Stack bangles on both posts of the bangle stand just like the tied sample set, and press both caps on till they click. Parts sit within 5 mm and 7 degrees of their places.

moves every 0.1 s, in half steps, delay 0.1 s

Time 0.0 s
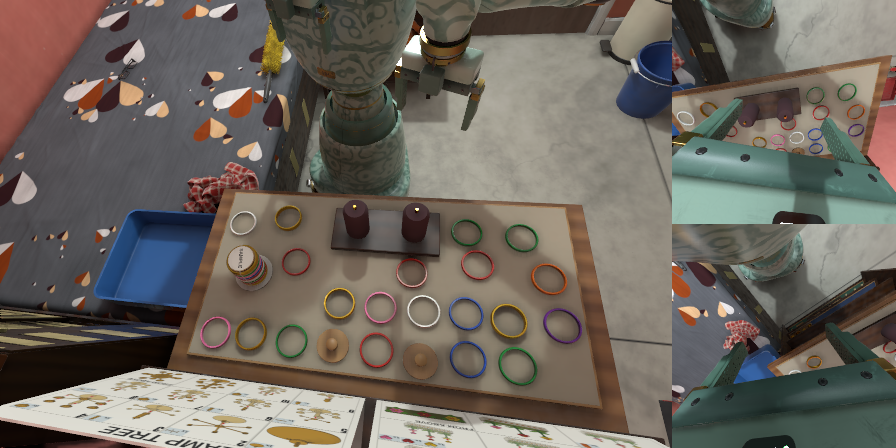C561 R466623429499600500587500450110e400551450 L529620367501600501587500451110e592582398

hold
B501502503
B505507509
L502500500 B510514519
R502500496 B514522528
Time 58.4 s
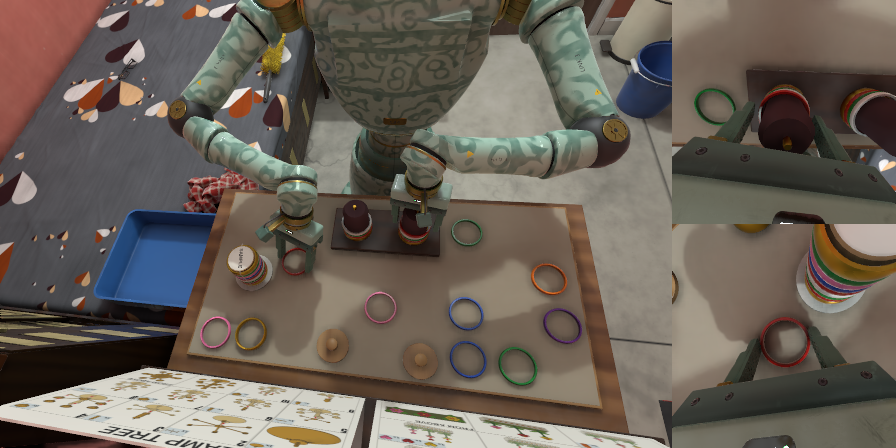C561 R452688326479591464413500550067e406628388 L523677342497600492405500531078e597628353

R504470501500498500500 L500470502
R515450508500492500500 L500446500
R532438518500484500500 L500424498
R552428526500476500500 L508412485496500500500
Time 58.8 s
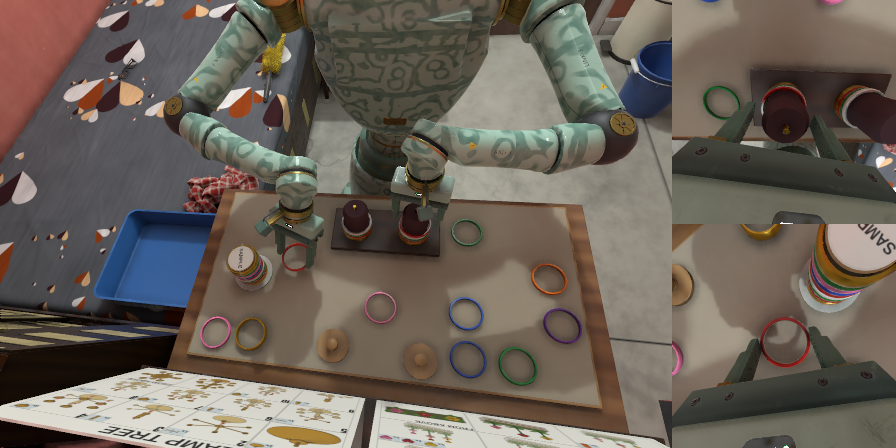C561 R457677329482591462410500543067e405624387 L523665342497600491405500531078e597620350

R567424534500470500500 L519412461492502503500
R577424539500464500500 L530440436488502503500
R582424540502462500500 L541486412485504506500e536522514
R582430540502462500500 L546524402481504506500e537556524
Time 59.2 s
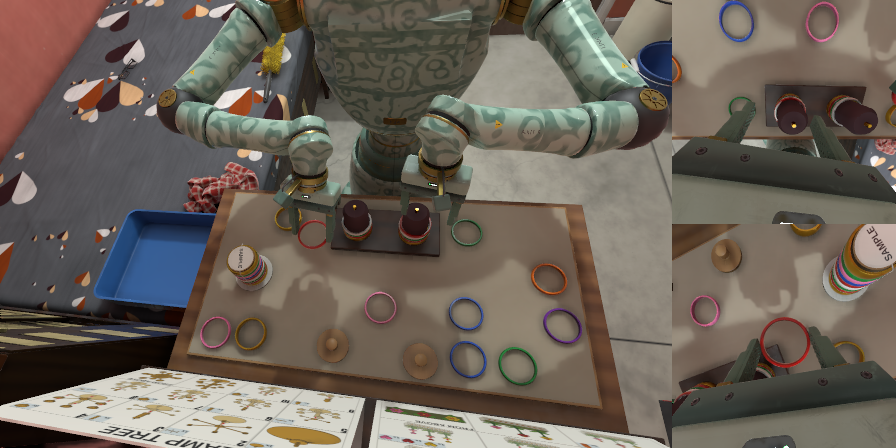C561 R471663335491590458402500522067e408617382 L529655330494598484406500533078e602614351

R584444540502462500500 L548544399481504506500
R577462539500464500500 L546548402479504507500
R565482534500468500500 L546552404479504507500
R547498524500476500500 L545556406479504507500
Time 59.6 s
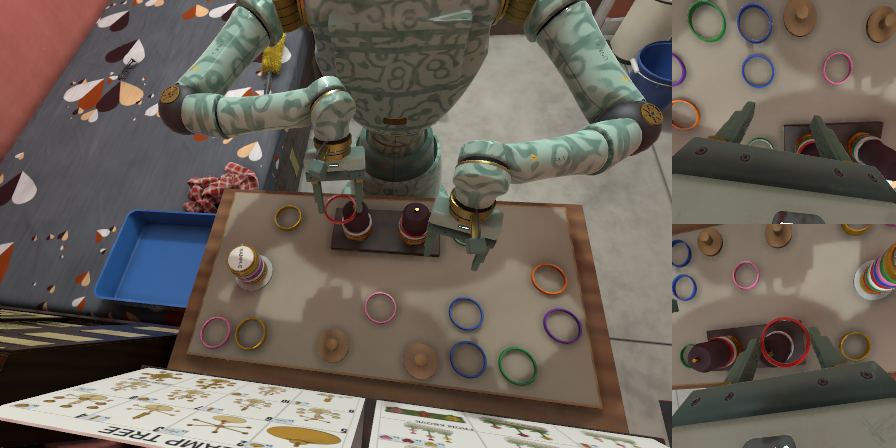C561 R486655343501591458400499497067e414612375 L538665309488595471407499536078e608627356

R530508514500486500500 L543560408479504507500
R515508510500494498500 L535564427483502506500
R505504505 L519566459
R500500502 L506560485494500501500
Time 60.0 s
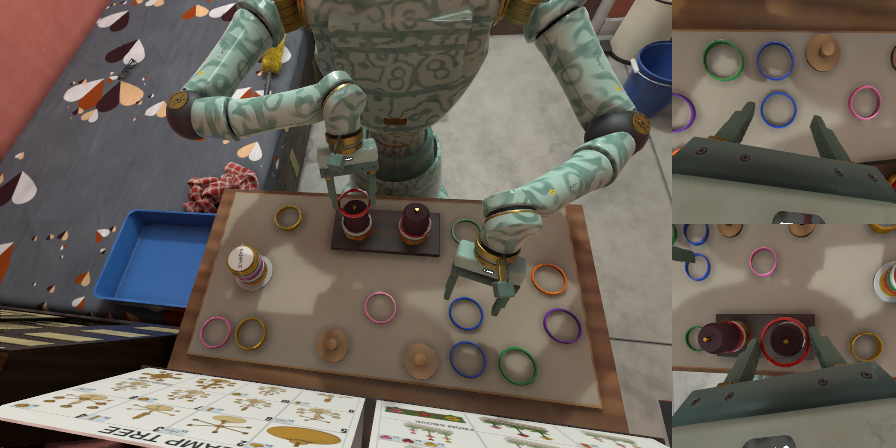C561 R490657345504591458400500490067e416614374 L545678294484591463407499537078e609635360

L500544498
L500526502
L500510502
hold
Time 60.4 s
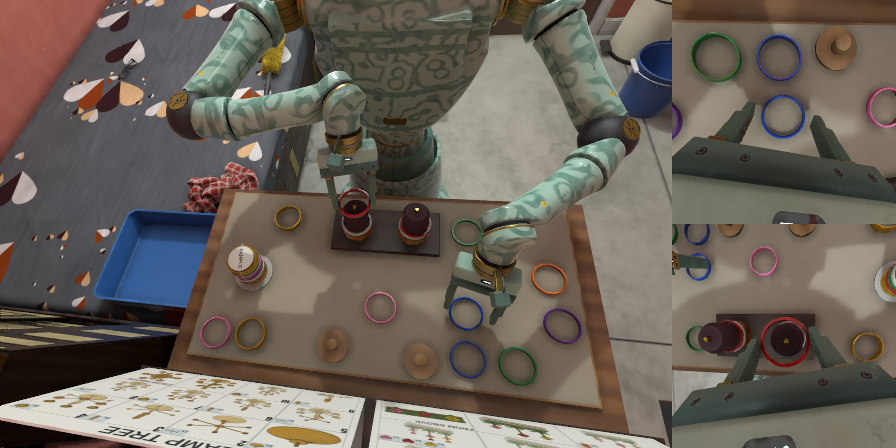C561 R490657345504591458400500490067e416614374 L545684294484591461407500537078e609638362

hold
hold
R500510500 L498502502
R500524502 L496506502
R500538502 L496512502
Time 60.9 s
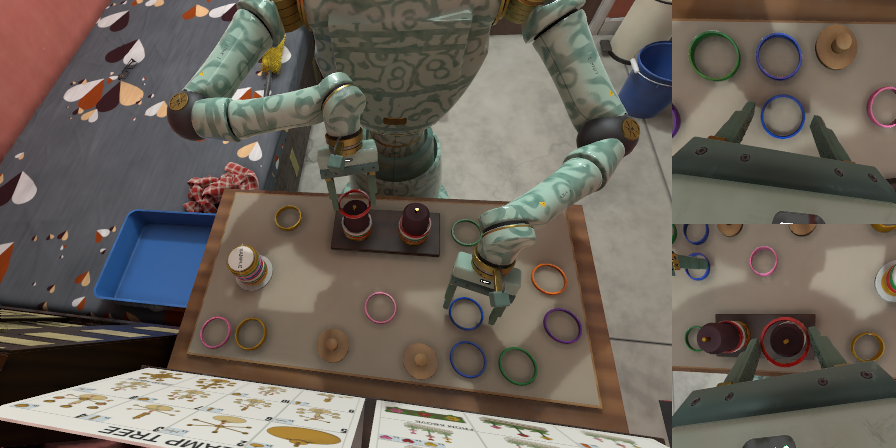C561 R490659345504591458400500490067e416616375 L545685294484591461407500537078e609638362

R498546500500498500500 L498512502
R498554500 L500512500
R498554502500500500500 L500512500
R500546502 L500512502
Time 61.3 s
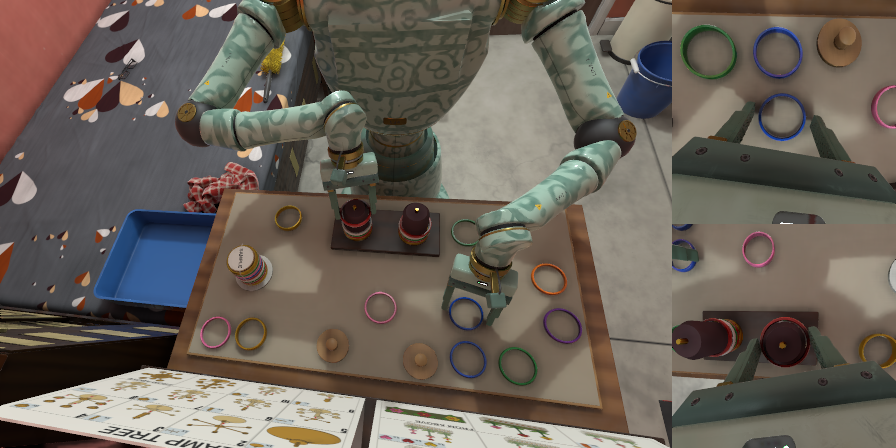C561 R490670345504591458401500489067e416624377 L545688294484591461407500537078e608639363

R500534502 L500508502
R500522502
R500512502 L500502500
hold
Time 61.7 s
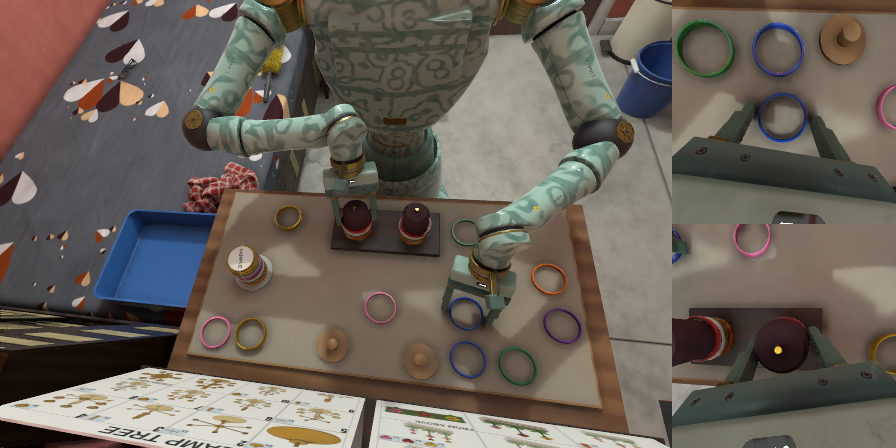C561 R490675345504591458401500490067e416628379 L545689294484591461407500537078e608640363

R500500500
R500498500500500500511 L500498502500500502486
hold
hold
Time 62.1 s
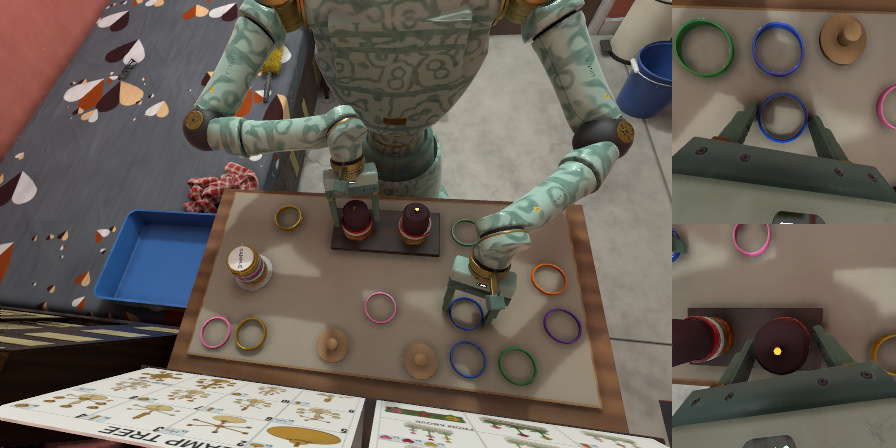C561 R490675345504591458401500490078e416628379 L545689294484591461407499537068e608640363

hold
R500496502 L500496500
R500480500 L498482502498500500495
R503464494 L497464508
R508464469500498500500 L489450526
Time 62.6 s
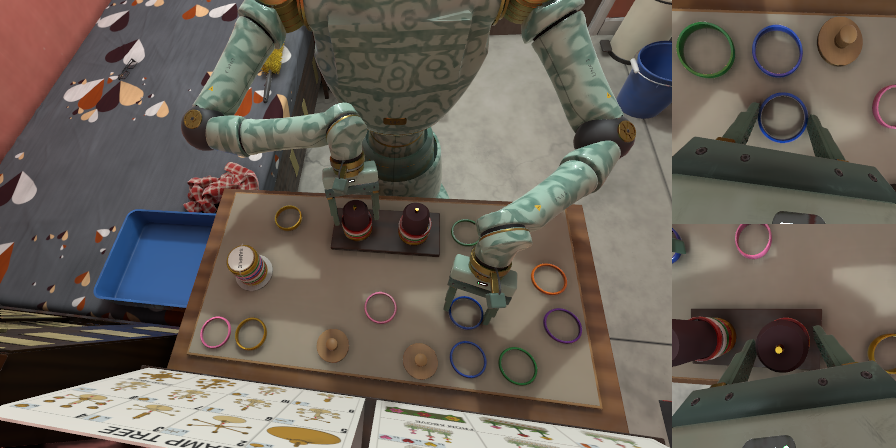C561 R490672344505591458401500490078e417625378 L545686295484590460407500537067e609639363

R517476439 L479444545502498500500
R524494414500496500500e536506479 L471442562
R526510400500496500500e546518480 L467444573502498498500
R527520394500496500500 L463444579502496498500
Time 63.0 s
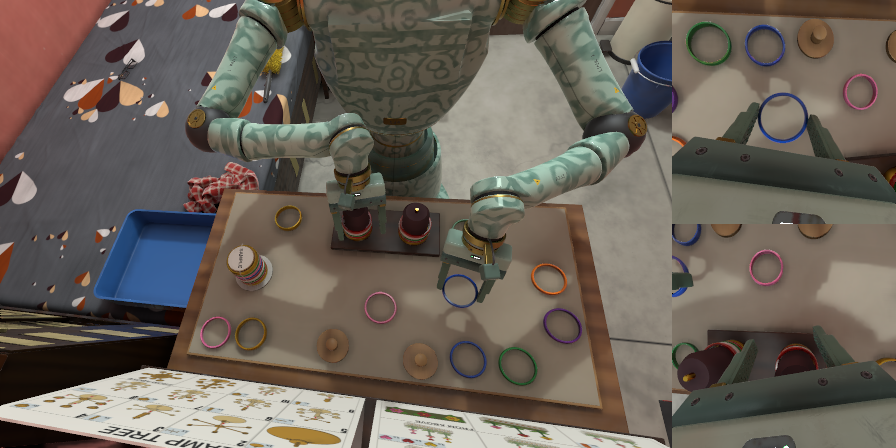C561 R495670325505591459401500487078e423625373 L538673308485590460407500536067e611635362

R527522394498494500500 L460444582
R527524396 L460446582502496500500
R526524398498496498500 L462446583
R520534419498496498500 L460448584502496500500
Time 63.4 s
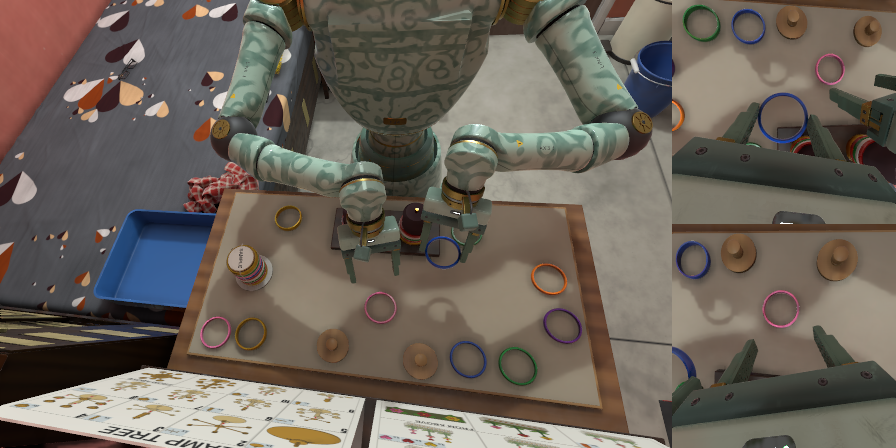C561 R500675306506591460401500484078e437627368 L531663323485590460406500533067e608630358

R513540444 L460456584
R506538471 L463472577
R503528490 L472488564502498500500
L479502543
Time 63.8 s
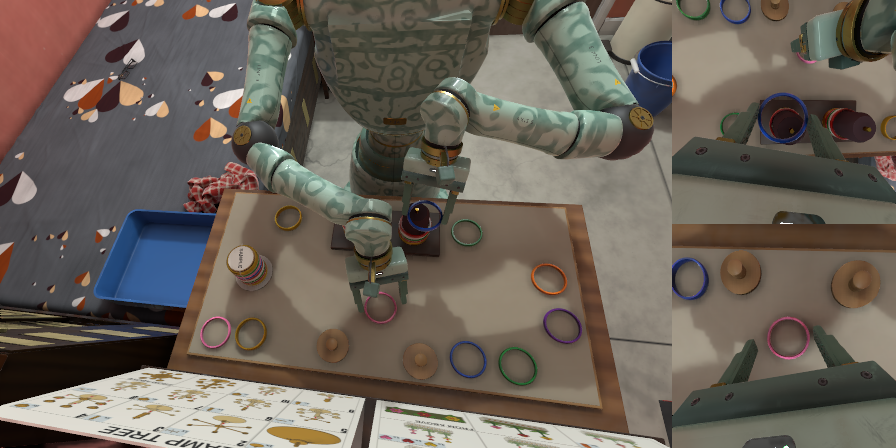C561 R502682298507591459401500483078e444630368 L524656338486591460405500532067e602623353

R500504502 L487508526500498500500
hold
L499502504
hold
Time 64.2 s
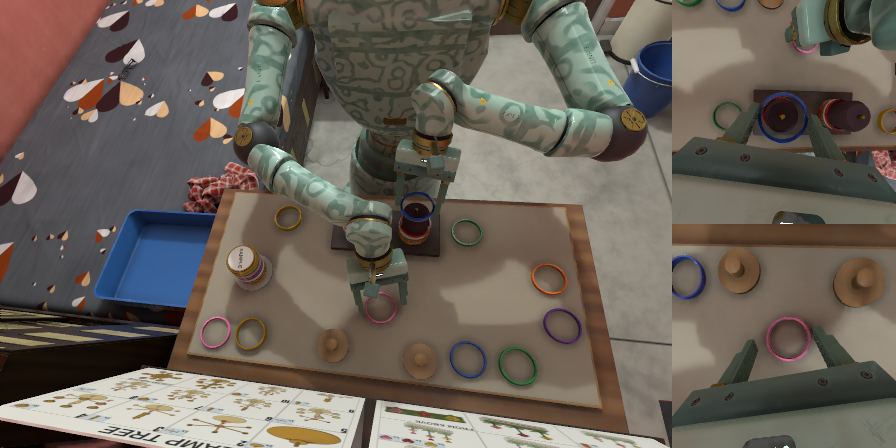C561 R502683298507591459401500483078e444630368 L523658341486591460405500531067e600623352

hold
R496504499 L500508500
R494508497 L500520500e499524506
R494512497 L500534500e501536510
R498512498 L500540500e502538514
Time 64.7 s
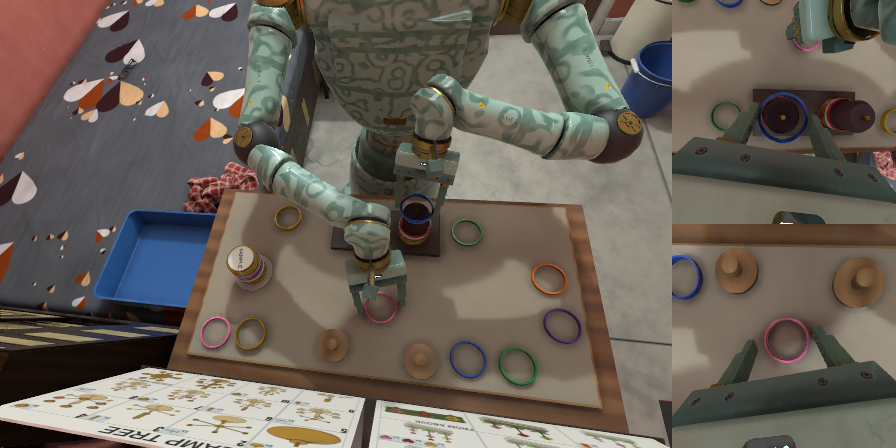C561 R501685297507591459401500483078e443631368 L522663341487591460405500531067e600627353

R500512500 L500546502e504540518
R500512502 L500548502e504540520
R500510502 L500542502e504534518
R500508502 L500532500e504524514
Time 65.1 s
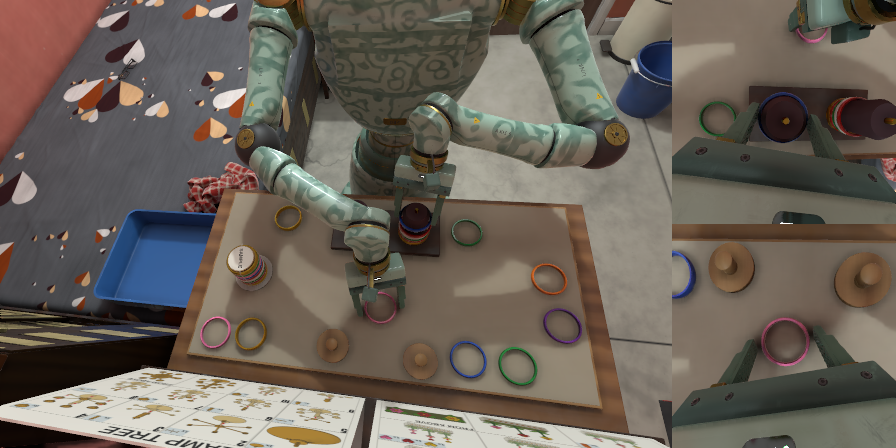C561 R501687297507591459401500483078e444632369 L522671341487591460405500531067e600635357

R500506502 L500520502e501516508
L500510502e500508504
Le500502502
hold
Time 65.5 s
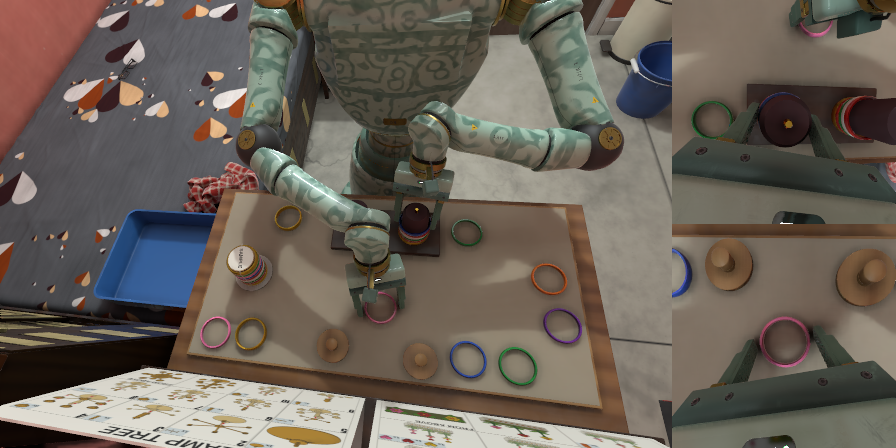C561 R501688297507591459401500483078e444633369 L522674341487591460405500531067e601637358

hold
R500500502500500500486 L500498500500500500511
hold
R500498500
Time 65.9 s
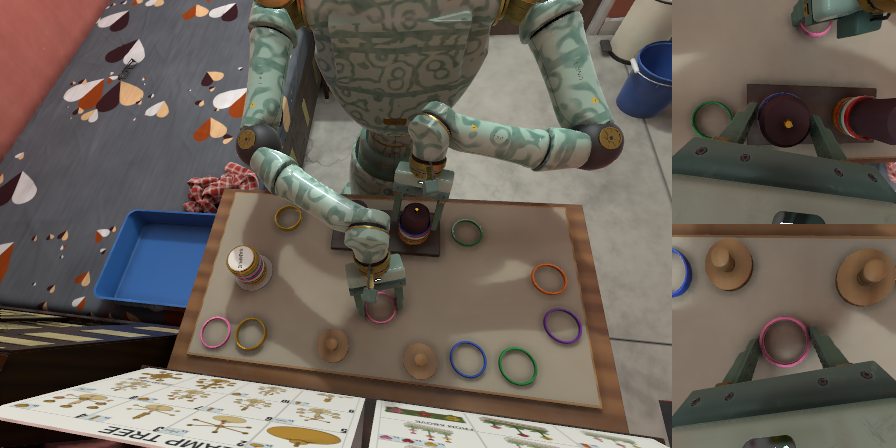C561 R501688298507591459401500483068e444633369 L522674341487591460405500531078e601637358

hold
L500496500
R500498502500500500495 L500482502
L500464502
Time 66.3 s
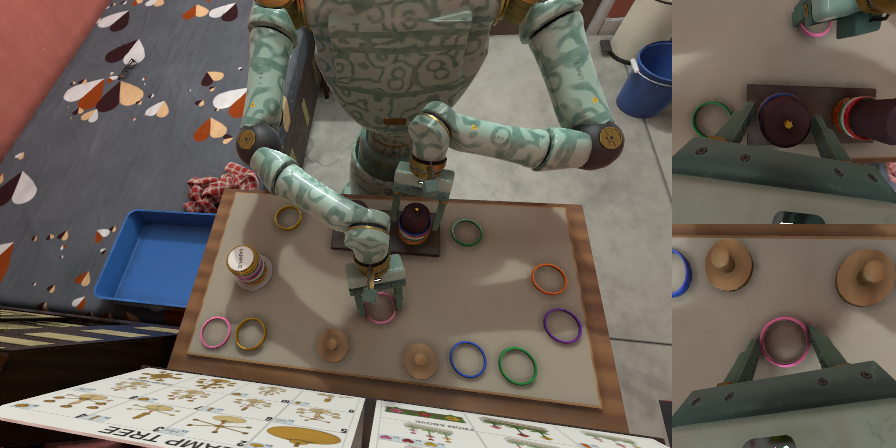C561 R501688297507591459401500483068e444633369 L522673341486591460405500531078e601636357

L502442498
L503428490
L510430467
L517444441502502500500e515472494
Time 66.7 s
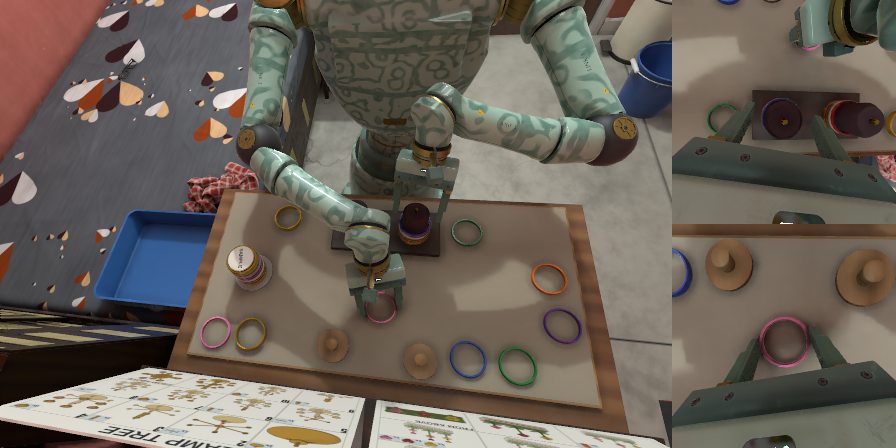C561 R501688298507591459401500483068e444633369 L523660338486590460405500531078e601626353

L524478420
L527510410500504500500
L529526406
L529530406498502500500
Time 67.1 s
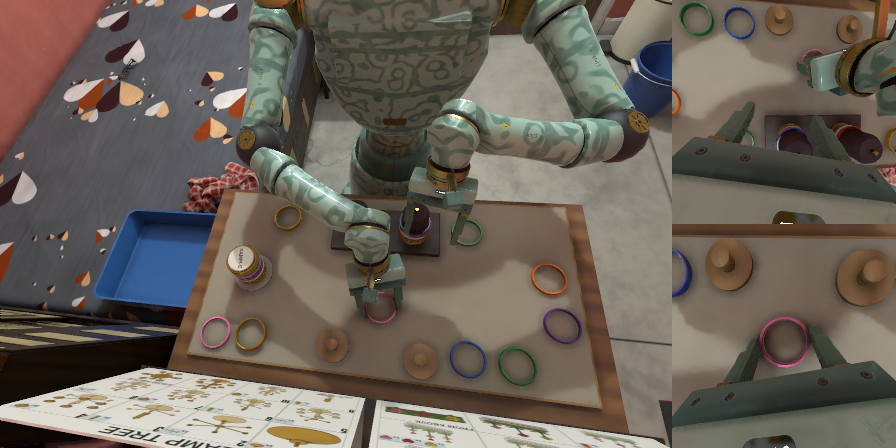C561 R501688298507591459401500483068e444633369 L529659320486591461406499533078e605628355

L529530406498502500500
R500498500 L529530406498504500500
R502484502 L527530406
R505466507500498500500 L527530406
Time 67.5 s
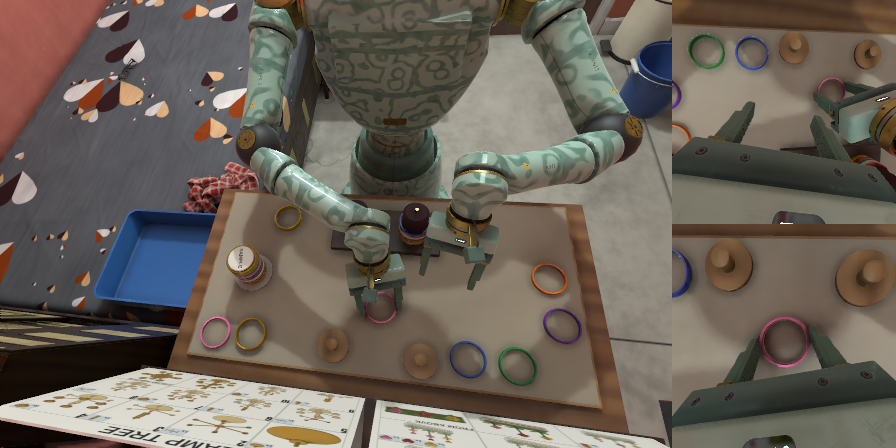C561 R501687298507591459401500483068e444633369 L534666300485591462406499535078e604632356

R509450521 L529530406496502500500
R517442536500496500500 L527530408496504500500
R527440555500494500500 L527534408
R532440567500494500500 L524538414498502498500
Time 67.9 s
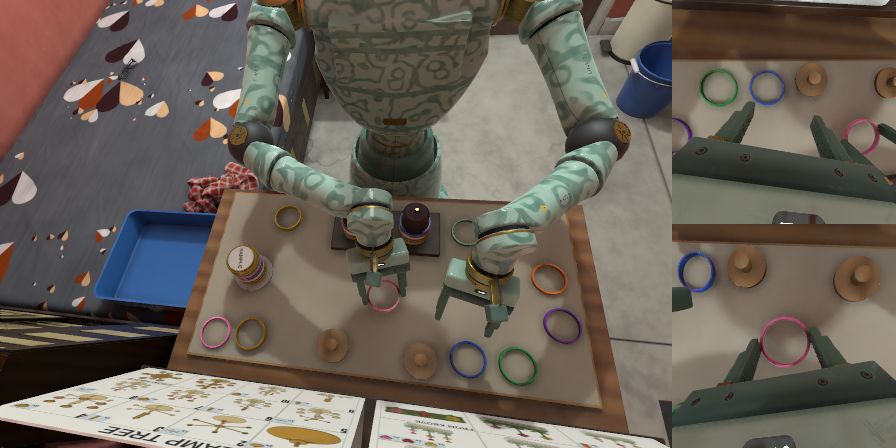C561 R505676305508590458402500480068e440629368 L540672281484591462407499537078e597632354

R535442572502494500500 L519548441
R537442574502494500500 L510552469
R537442574502492502500 L505546489
R537444574502492502500 L500530498
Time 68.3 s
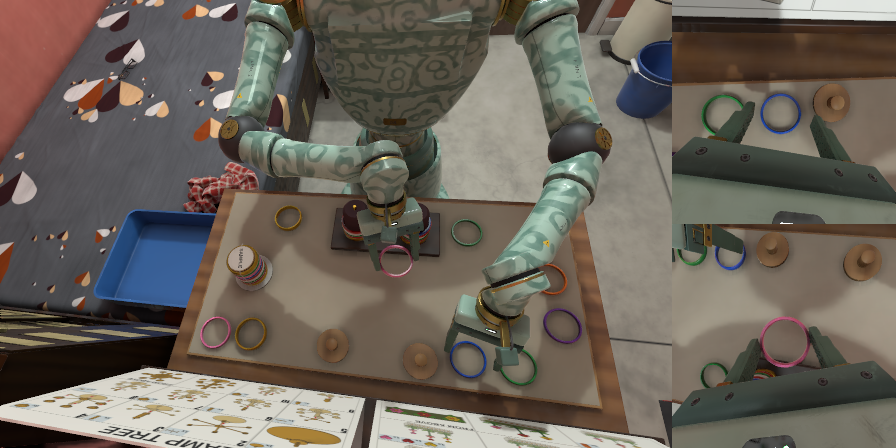C561 R512664319510590459403500476068e439623366 L543682272484591462407500537078e591633353

R538448578502492500500 L498516502
R540456580500494500500
R535472572500494500500
R529490559502494502500 L500498500
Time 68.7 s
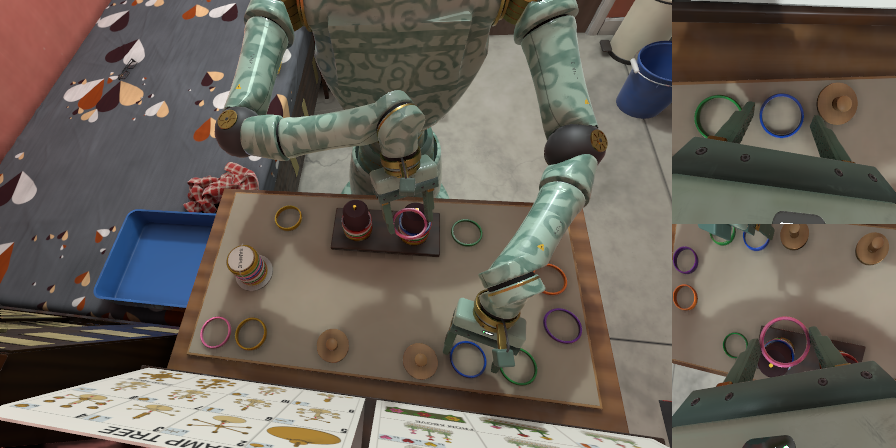C561 R520655336512590459404500471068e442616364 L543684272484591461407500537078e591634354

R519502540
R513508525502498500500
hold
hold
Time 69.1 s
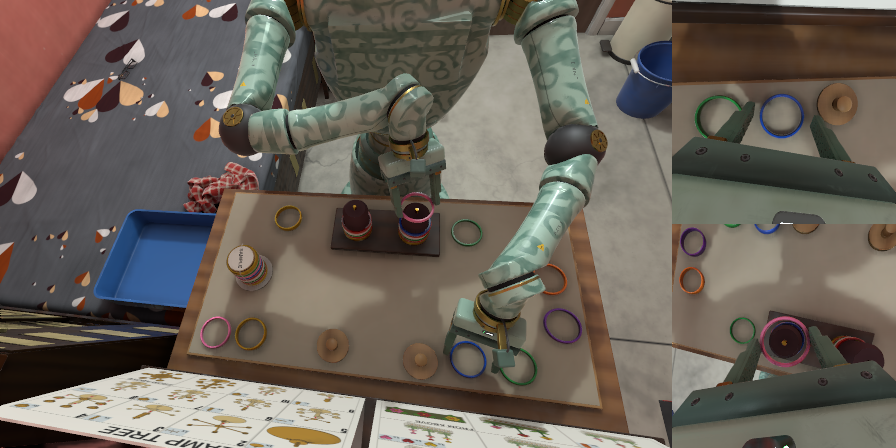C561 R522657340513591460405500469068e444616363 L542684272484591461407500537078e591634354

hold
R500512502 L500504500
R500528504 L500510500
R500544504 L500516500
R500552502498500500500 L500516502
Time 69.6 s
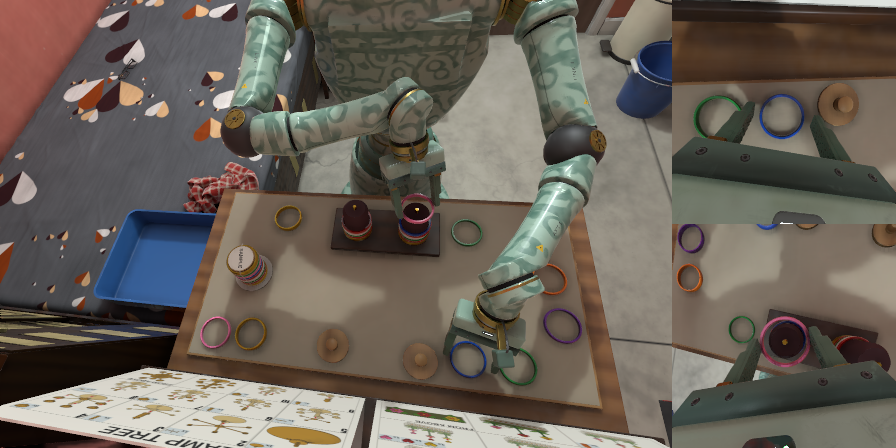C561 R522661341513591460405500469068e444619364 L542686272485591461407500537078e590635354

R500550502 L500514502
R500540502 L500510500
R500526502 L500506500
R500514502 L500504502
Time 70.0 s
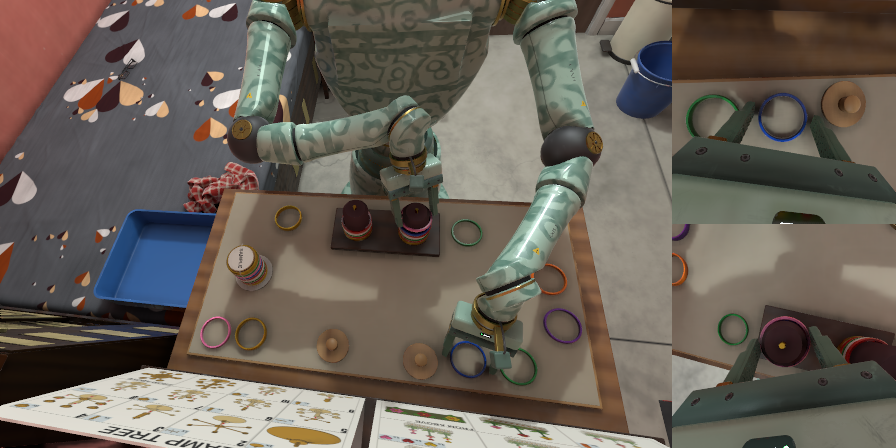C561 R523670341513591460405500469068e444625366 L542689272484591461407500537078e590635354

hold
hold
hold
R500498500500500500510 L500498500500502500486
hold
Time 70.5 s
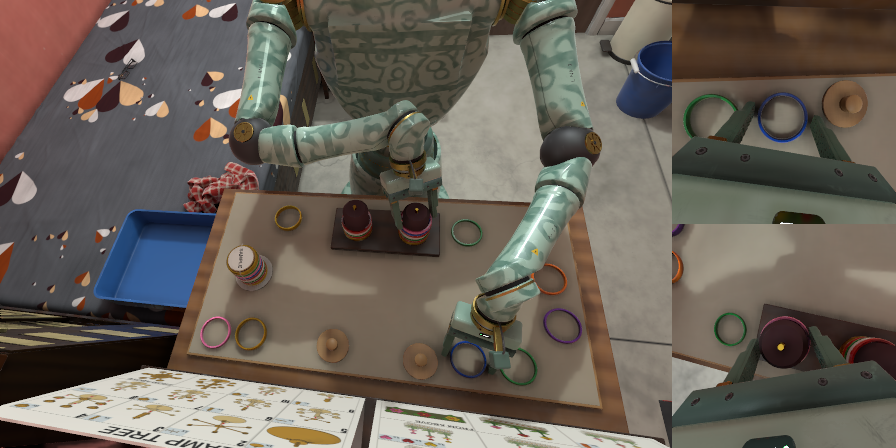C561 R523671341513591460405500469072e444626366 L542689272484591461407500538070e590636354

hold
hold
R498490502 L498490502
R498470502 L497474504500500500495
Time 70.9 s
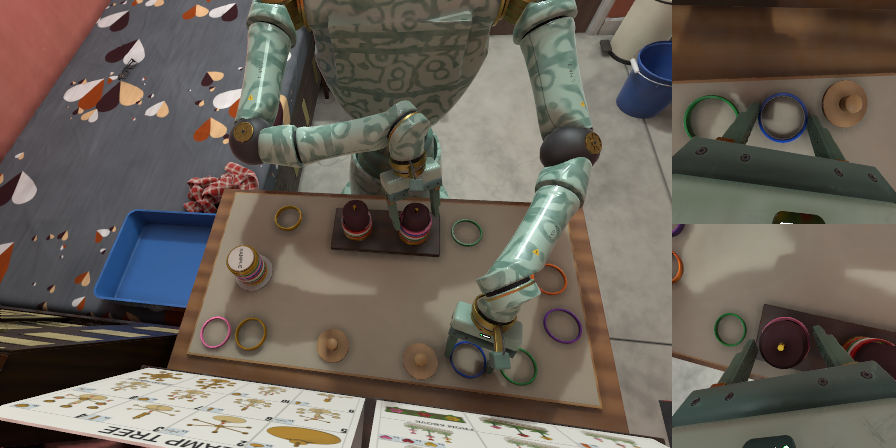C561 R523671341513591460405500469078e444625366 L542689272484591461408500538068e590635354

R494446499 L488460518
R487428494500504500500e491454491 L474454537
R464426482500508500500 L459456558500504500500
R434440468500514500500 L449462573
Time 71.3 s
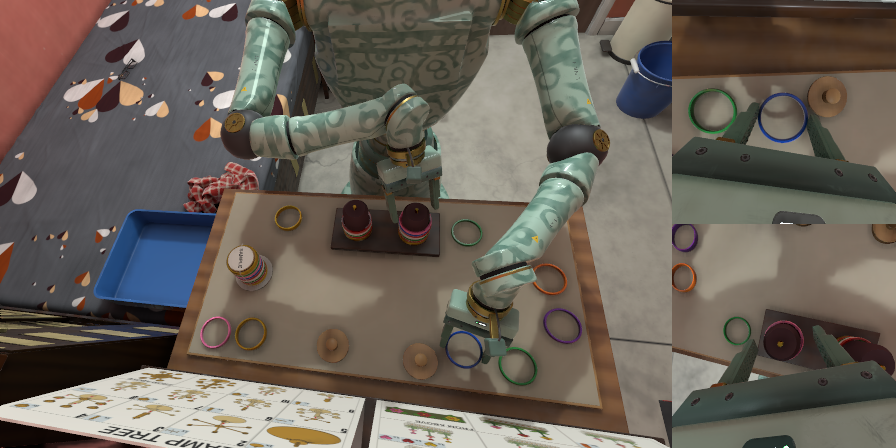C561 R517656338512590459404500473078e441617364 L536679280484590461408500539068e594635355

R410468457500518500500 L440468582502504500500
R399498452500522500500 L438468582502504500500
R397516450502522500500 L438468582502506500500
R395522451500522502500 L440468584502506500500
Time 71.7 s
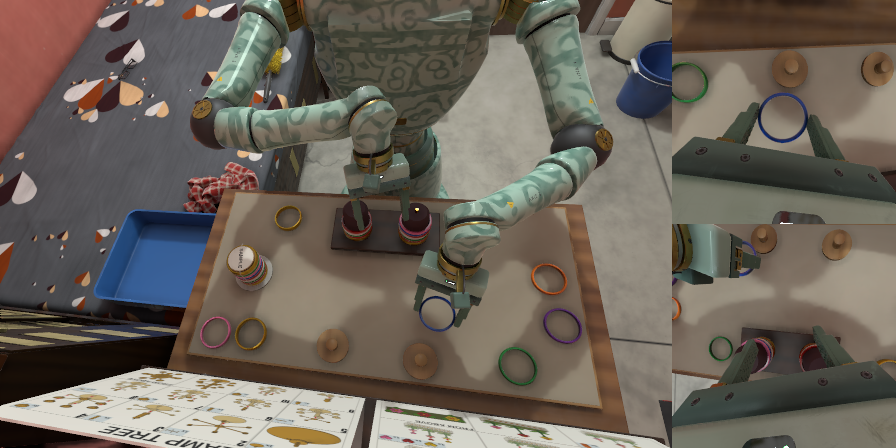C561 R499655329506591458401501486078e426615369 L525673295483590461409500542068e594636355

R397522450500522502500 L440468584502506500500
R397522450500522500500 L440466584
R397520450498522500500 L438466582502504500500
R395522453498522500500 L438466582502506500500
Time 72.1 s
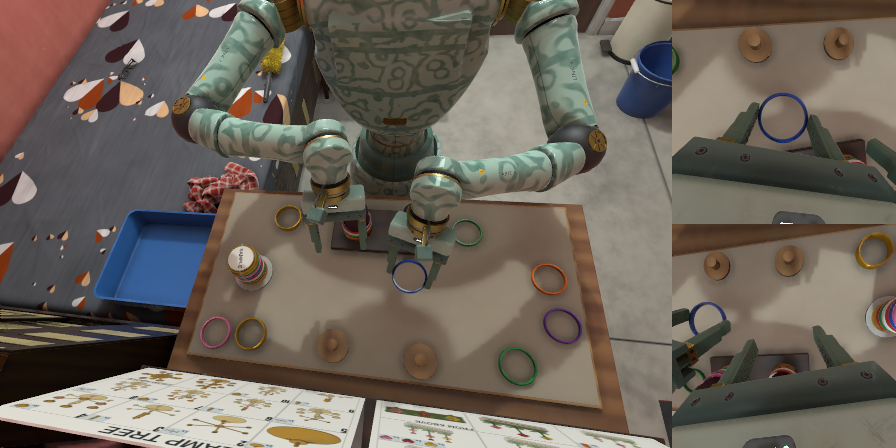C561 R475661318499591458400500504078e415618376 L511665314481591462411500545068e590634354

R395522451498522500500 L438468584
R397522450500522500500 L440468584500504500500
R397520452500524502500 L440468584500504500500e446482489
R397520452500524502500 L440468584502506500500e440478489
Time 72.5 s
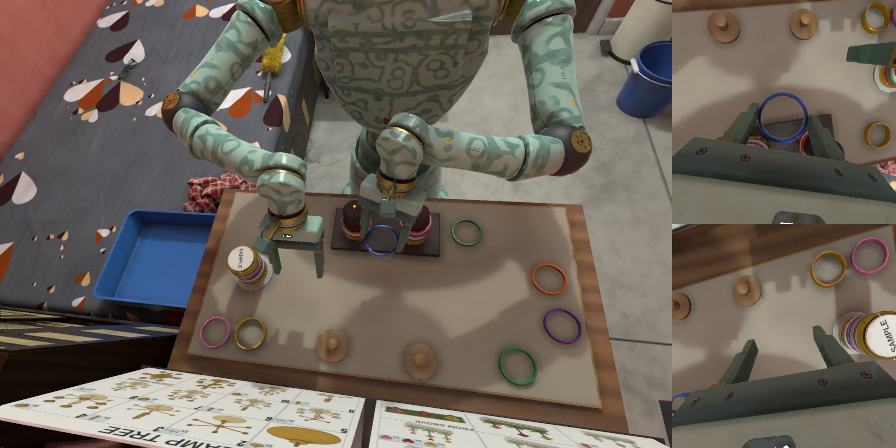C561 R456665308493591459402500518078e409619382 L500659329480590462412500547068e581631351

R397522452498522500500 L443476578502506500500
R397522450498522500500 L452486564
R399522452498522500500 L466498549500502500500
R401522452498522500500 L480506531
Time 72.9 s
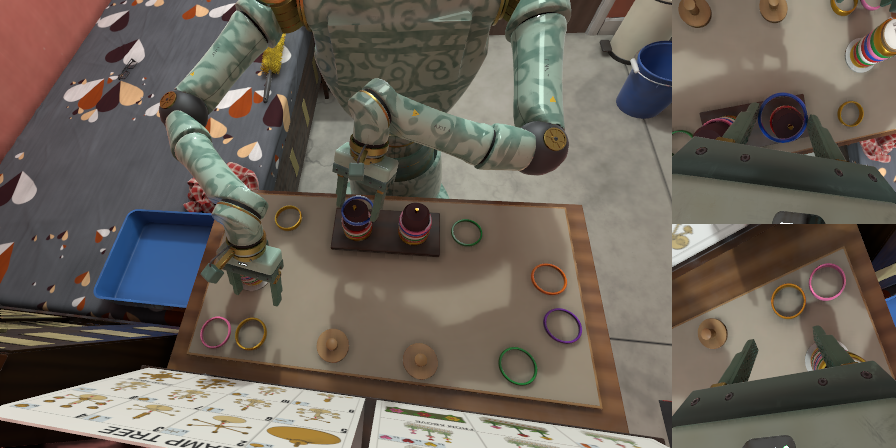C561 R431670297485591461406500535078e407621383 L490657343479590463413500550068e570627350

R399522452498522500500 L490506517
R399522452500522502500
R414528458500518502500
R442540469498512500500 L500500500
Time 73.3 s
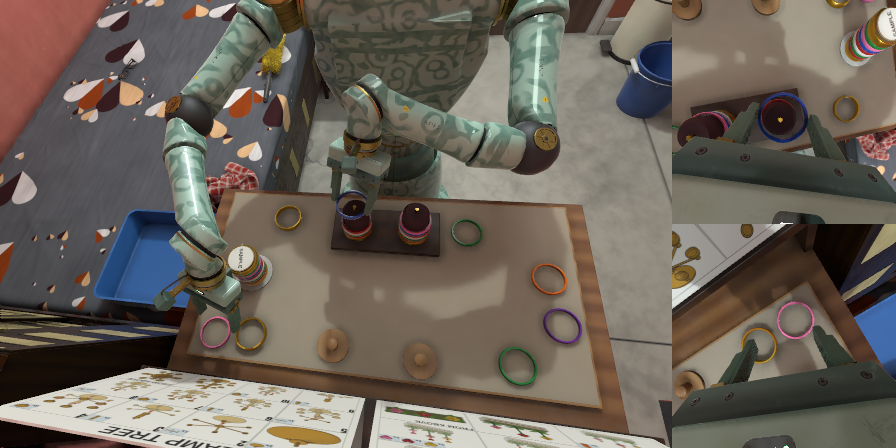C561 R413675288480591464412500547078e412622379 L489657345479591463413500550068e569627351

R468544484498508502500
R489536493
R502520498
hold
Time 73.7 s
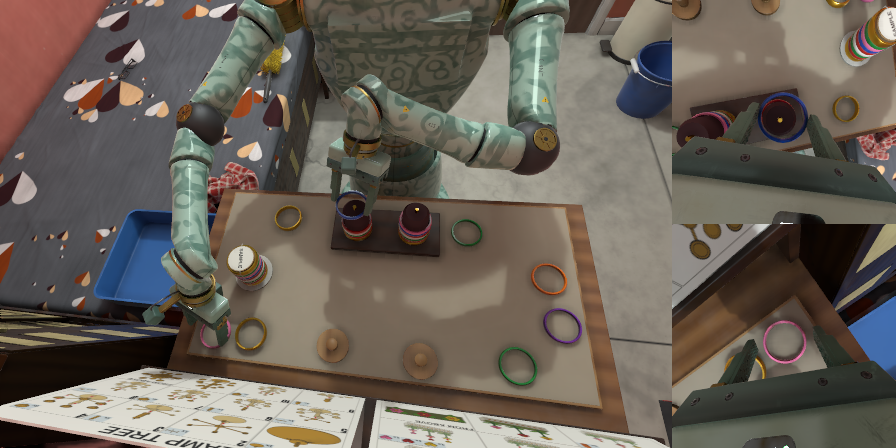C561 R409683286479591464414499550078e416624377 L489658345479591463413500550068e569627351

R502500502498500500500
hold
hold
R502502500 L504500503
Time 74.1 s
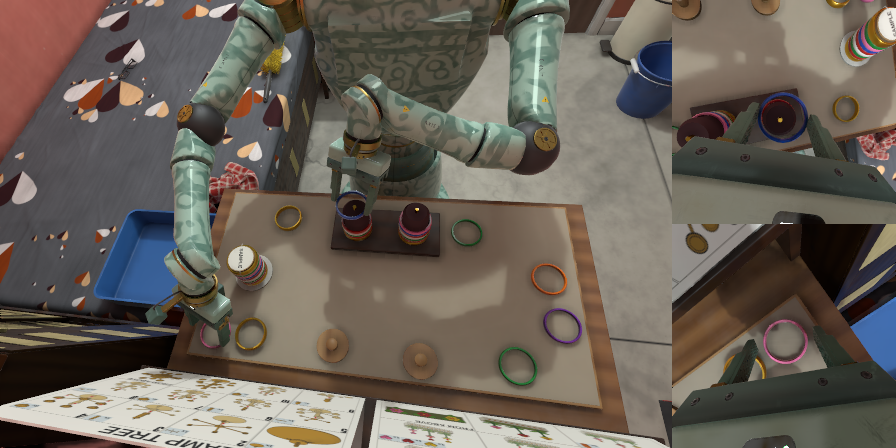C561 R409683286478591464414500550078e415624378 L489658345479591463413500550068e569627351

R502506500 L509502507
R502508500 L507510507
R502508500 L502518504
R500508500 L500530502
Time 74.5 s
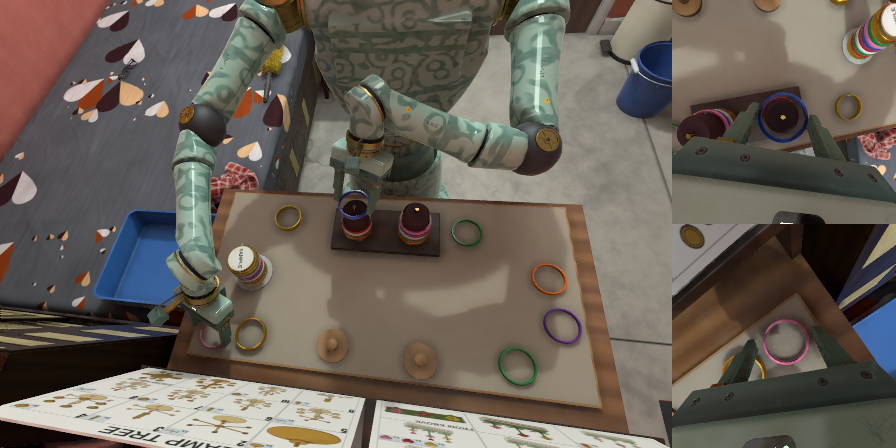C561 R409685286478591464413500550078e416625378 L490660345479591463413500550068e570628351

R500508502 L500540502e506538515
R500508502 L500548502
R502508502 L500548500
R502508500 L500542500500502500500
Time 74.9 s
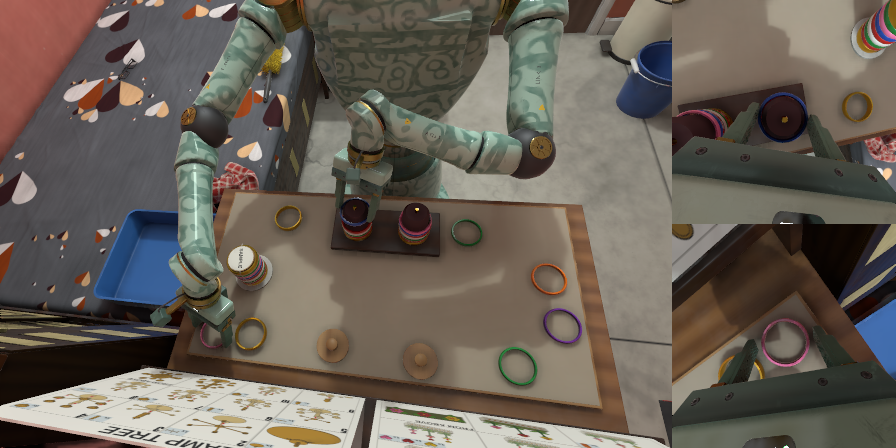C561 R409687286478591464414500550078e417626377 L490669346479591463413500550068e571636354

R500506500 L500532500
L500520502
R500500502 L500508502
L500502502
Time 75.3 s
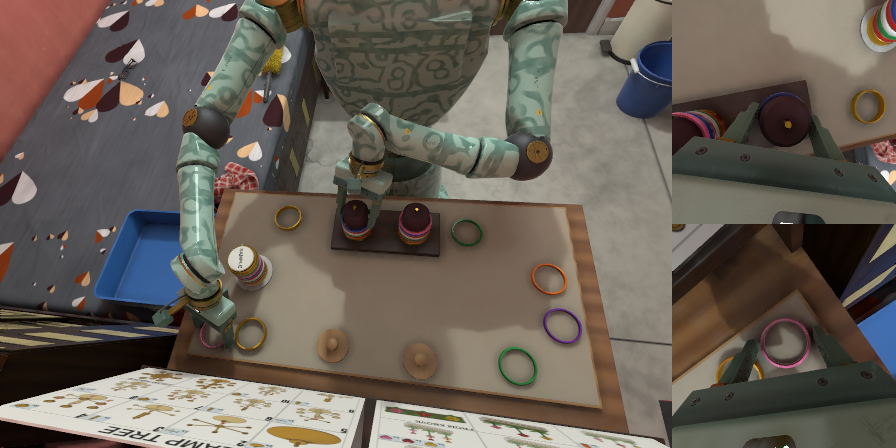C561 R409688286478591463414500550078e417626377 L490674346479591464414500551068e572639356

hold
R500500502500500500486 L502500500500500500511
hold
hold
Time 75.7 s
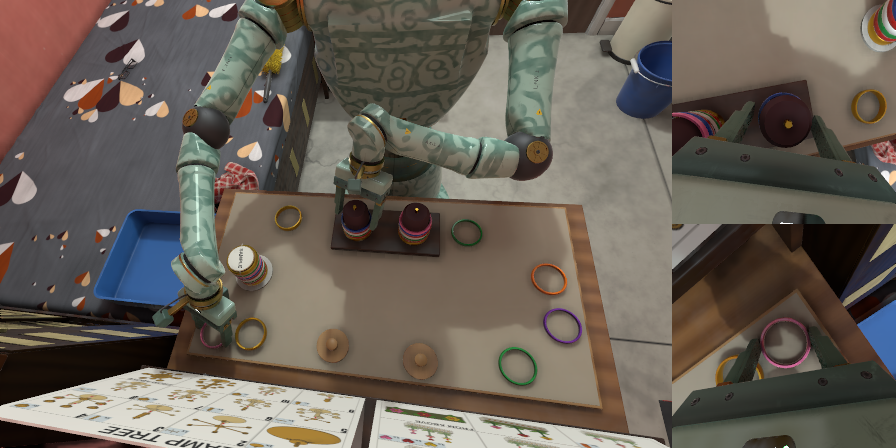C561 R409688286479591464414500550068e417626377 L490674345479591464414500551079e572639356

R500498500
R500496500500500500494 L500496502
R502480502 L500480502
R504462503500498500500 L500460502
R518444514500494500500 L506436501500498500500
R535436526500492500500 L520422500502496500500
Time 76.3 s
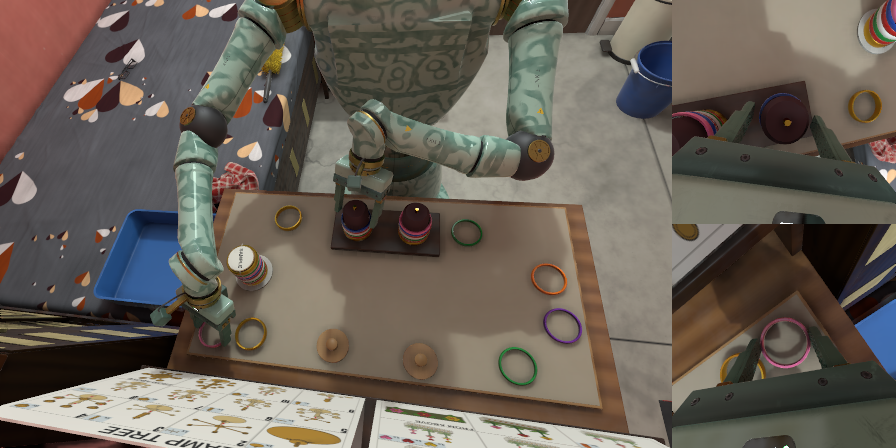C561 R410683286479591463413500549068e414624379 L490669346479591464414500550079e571634353

R553434540500488498500 L550426498504490498500e531442474
R566436548502486498500 L580442494506484497500e558446479
R573438553502484500500 L602464491508480497500e581454486
R575440555502484500500 L612482492509478495500e594462494
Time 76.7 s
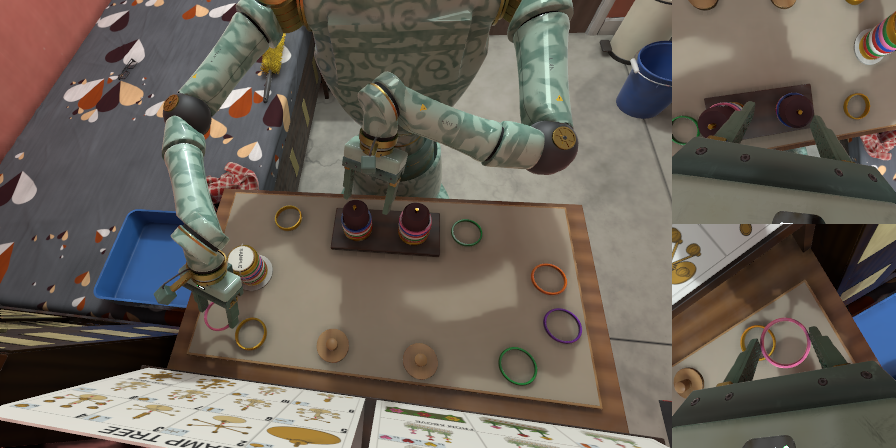C561 R422670295482590461409500542068e406621385 L502655344482592464410499543079e582623349

R578452557502482500500 L616496492509478495500e599474506
R582464560502482500500 L616502492509478495500e603484517
R587478564502480500500 L616510492509478495500e602494528
R589484566502480500500 L612520492510478497500
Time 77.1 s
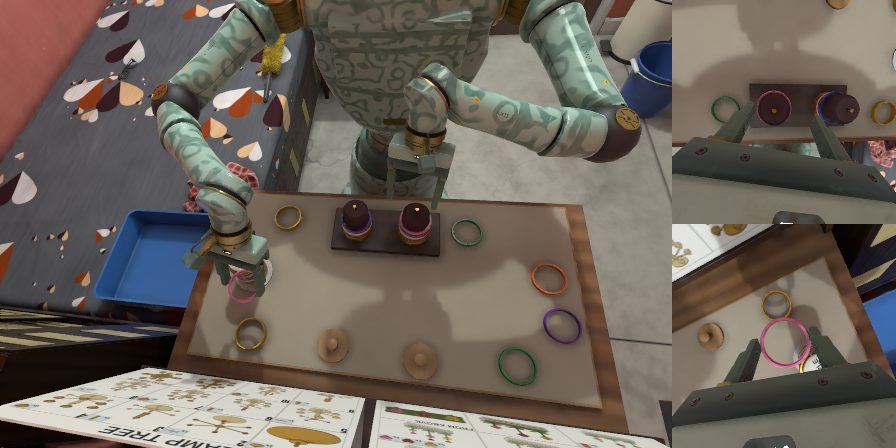C561 R440660309488590459404500528068e402618387 L529655342491594469404499527079e603620352

R589486566502480498500 L600544494508480497500
R591486565502480498500 L586566493508482497500
R589488566502480500500 L572586495506486497500
R589488566502480500500 L560590497504488498500
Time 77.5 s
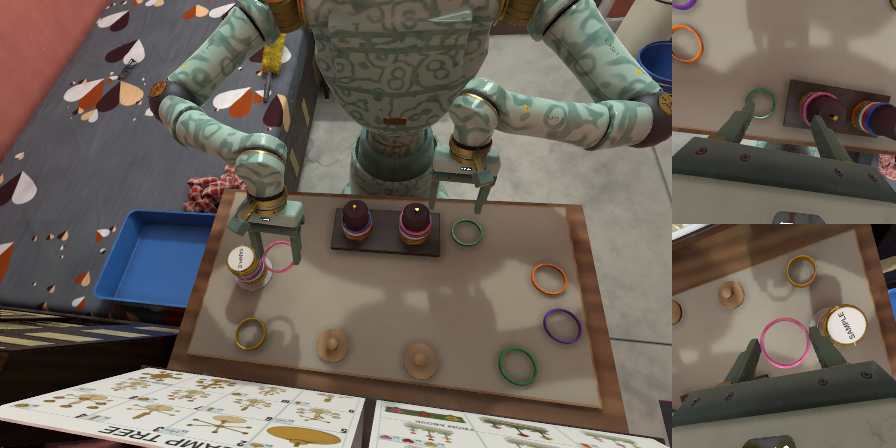C561 R456658320493590458401500516068e403617386 L545665341495596473401499516079e620627363

R589486566502480500500 L540584499502492500500
R589486566500480500500 L522570499502496500500
R589488566500480500500 L510550501
R589488564502482500500 L504532501
